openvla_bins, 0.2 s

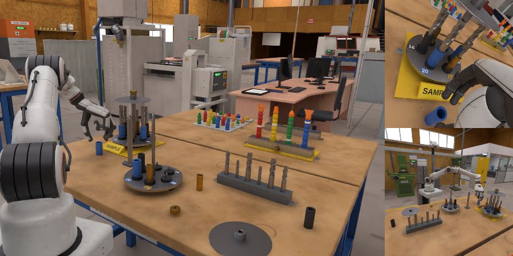R -437 41 1428, -2 96 27, 90 -10 43, 49, tips 22 32 176, 34 102 178, 9 102 178, -14 58 93, -30 55 85. Base. Camera 539, 3 -96 -28

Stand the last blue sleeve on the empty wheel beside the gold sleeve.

128 128 129 128 128 128 91 128 128 128 128 128 128 128 128 128 128 128 128 128 128 128 128 128 128
